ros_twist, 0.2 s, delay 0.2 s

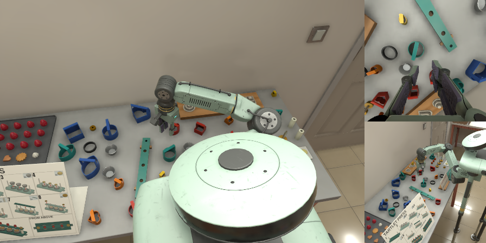R 601 66 149, 5 0 -100, 75 66 4, 30. Base. Camera -55 132 969, 64 -13 -76, -18 -98 1

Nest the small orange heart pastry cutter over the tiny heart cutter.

twist: {linear: {x: -0.157, y: 0.180, z: 0.021}, angular: {x: 0.02, y: -0.03, z: 0.50}}
gripper: {position: 0.030}
cmd_vel: {linear: {x: 0.000, y: 0.000}, angular: {z: 0.00}}
